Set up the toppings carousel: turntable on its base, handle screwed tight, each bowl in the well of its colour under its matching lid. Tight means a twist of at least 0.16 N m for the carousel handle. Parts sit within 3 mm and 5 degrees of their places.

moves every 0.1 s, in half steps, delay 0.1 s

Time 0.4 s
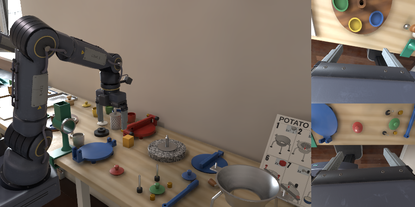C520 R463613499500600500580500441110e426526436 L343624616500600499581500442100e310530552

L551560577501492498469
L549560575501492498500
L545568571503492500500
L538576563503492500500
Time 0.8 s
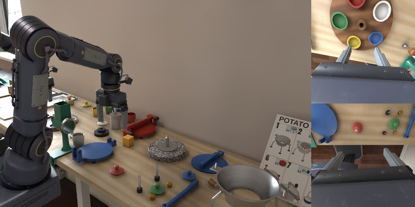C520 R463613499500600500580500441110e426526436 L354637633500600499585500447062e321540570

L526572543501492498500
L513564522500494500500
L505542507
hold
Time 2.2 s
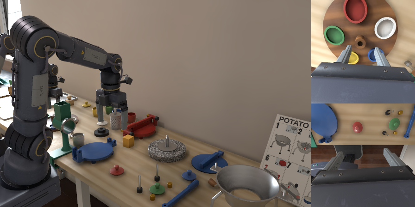C520 R463613499500600500580500441110e426526436 L359654641500600500587500451062e329554583

L489560507
L495556503501500498462
L498544499
L500534497
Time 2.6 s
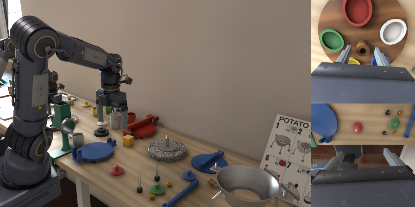C520 R463613499500600500580500441110e426526436 L357666643500600500587500451061e330560587

L500516497
L498504499
hold
hold
L500468497
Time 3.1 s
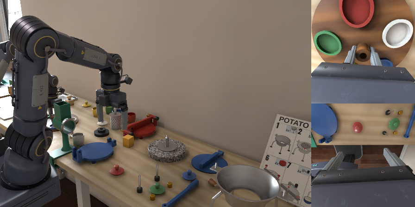C520 R463613499500600500580500441110e426526436 L357669643500600500587500451035e330561588

L503434497500502500500
L515408494500504500500
L528400485500506500500
L549408476500508500500
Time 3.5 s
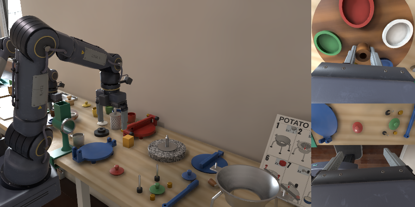C520 R463613499500600500580500441110e426526436 L358658642500600500587500450035e330555584

L564426467500508500500
L578440463500508500500
L584450459500508500500
L586458457500510500500
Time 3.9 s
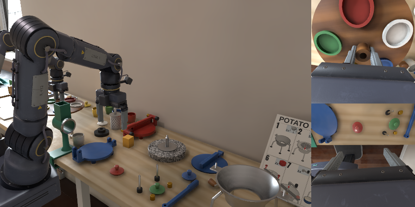C520 R463613499500600500580500441110e426526436 L374641635500600499583500444035e335547576

L589460457501510498500
L587462458501510498500
L590462455500510500500
L589464457500508500500
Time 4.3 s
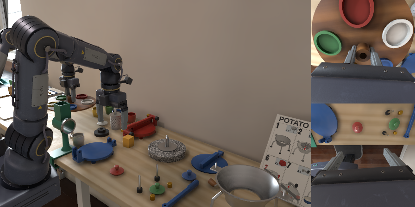C520 R463613499500600500580500441110e426526436 L393633626500600500579500438035e344546572

L589462457500508500500
L589464457500510500500
L586466457501510498500
L587468456501508498500
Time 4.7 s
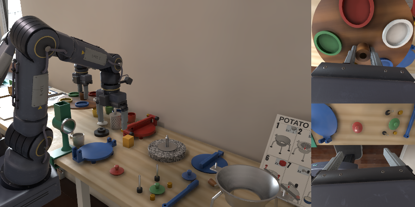C520 R463613499500600500580500441110e426526436 L412626617499600500574500433035e354548569

L589470457498508499500
L587484458498508499500
L580500460501506498500
L557520469501506498500
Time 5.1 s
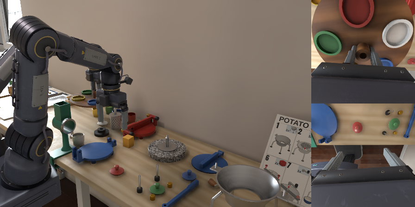C520 R463613499500600500580500441110e426526436 L432622608500600500571500429035e367554566

L526532485500504500500
L505524497
hold
hold
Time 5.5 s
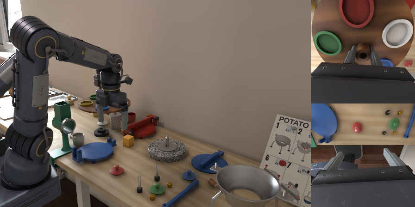C520 R463613499500600500580500441110e426526436 L438627605500600500569500428035e371557566

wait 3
L496496499
L494496500
hold
hold
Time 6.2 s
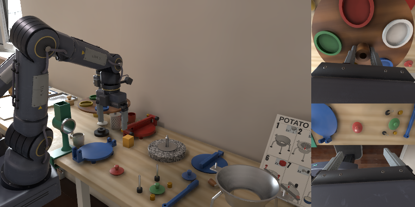C520 R463613499500600500580500441110e426526436 L437627605500600500569500428035e370556566

hold
hold
B501494499
B502484497
B503472496
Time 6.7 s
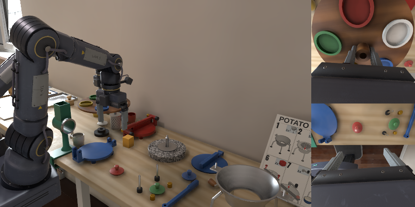C520 R464613498500600500580500440110e428526434 L438627605500600500569500428035e373556565

B504462494
B505454493
B506446491
B507439490
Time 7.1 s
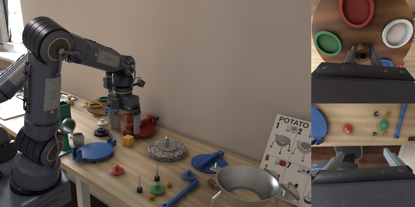C520 R479613487500600500579500439110e444526423 L456627594500600500567500426035e392556554

B507436490
B507435490
B507435490
B507437490
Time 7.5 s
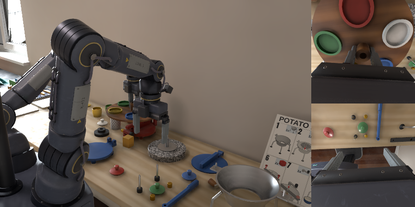C520 R504613469500600500577500436110e467526406 L484627576500600500565500424035e419556539

B507441490
B506448491
B505456493
B504466495
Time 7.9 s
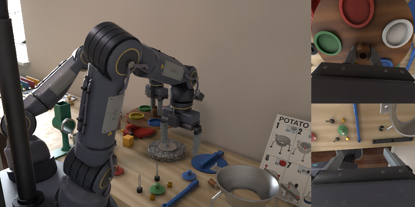C520 R526613452500600500575500434110e485526391 L509627560499600500563500422035e440556525

B503475496
B501487498
hold
hold
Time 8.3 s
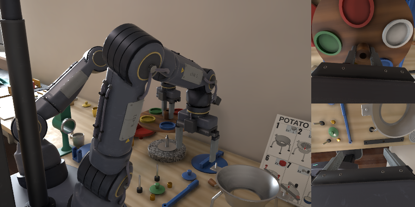C520 R533613446500600500575500434110e490526386 L517627554500600500562500422035e446556521

hold
hold
hold
hold
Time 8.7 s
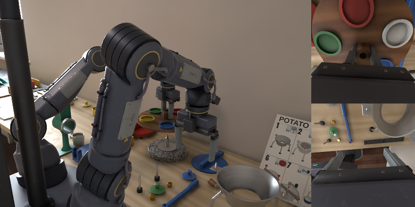C520 R533613446500600500575500434110e490526387 L517627554500600500562500422035e446556521

hold
L500530500
L506564500
L503574500
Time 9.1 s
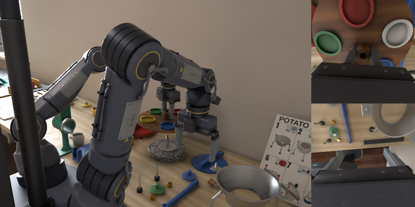C520 R533613446500600500575500434110e490526387 L517629554500600500562500422035e447557521

L498558499
L496530499
hold
hold
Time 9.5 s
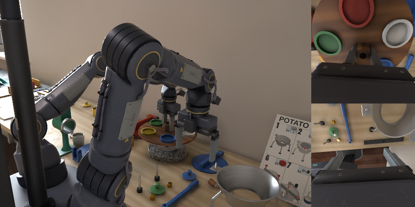C520 R533613446500600500575500434110e490526387 L518643554500600500562500422035e449561523

L498496499
L498498499
L497512500
L494524500
L494528500
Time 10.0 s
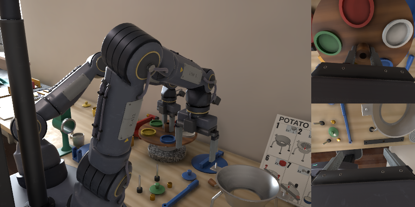C520 R533613446500600500575500434110e490526387 L518645554500600500562500422035e450562523

L497526500
L498526499
L498530499
L497538500
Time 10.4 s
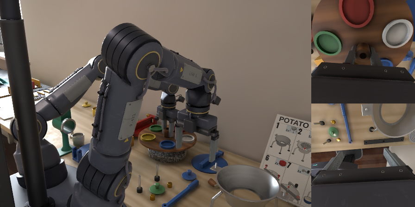C520 R533613446500600500575500434110e490526387 L518651554500600500562500422035e451565524

L497544500
L497536500
L498524499
L498510499
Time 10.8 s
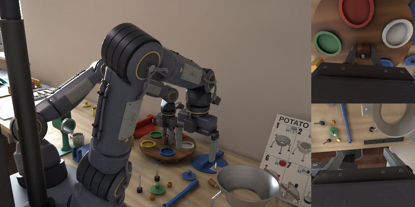C520 R533613446500600500575500434110e490526387 L517660554500600500562500422035e452569525

hold
hold
L498502499500500500523
hold
hold
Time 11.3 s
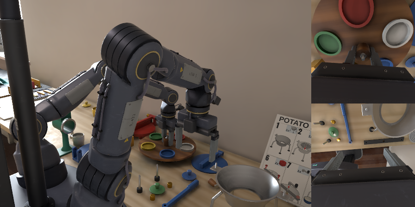C520 R533613446500600500575500434110e490526387 L517661554500600500562500422035e453569525

hold
hold
hold
hold
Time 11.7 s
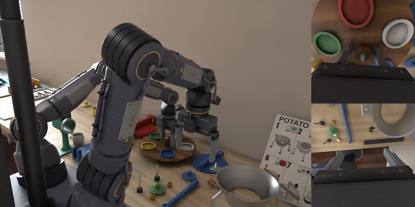C520 R533613446500600500575500434110e490526387 L518661554500600500562500422058e453569525

hold
L497468500
L494438500
L489422501501494498500
L478422505500488500500
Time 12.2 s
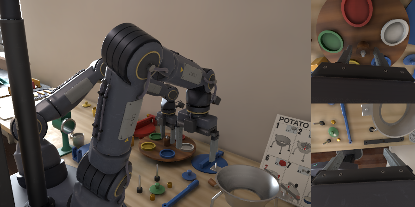C520 R533613446500600500575500434110e490526387 L517655555500600500562500422058e451566525

L447434516500480500500
L418452526500472500500
L399464530500468500500
L396474530500466500500
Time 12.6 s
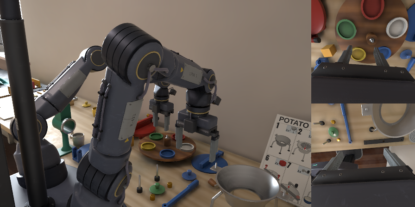C520 R533613446500600500575500434110e490526387 L504640559500600500575500434058e438551524

L399480530500464500500
L399482530499464502500
L402482530499464502500
L402484530500462500500
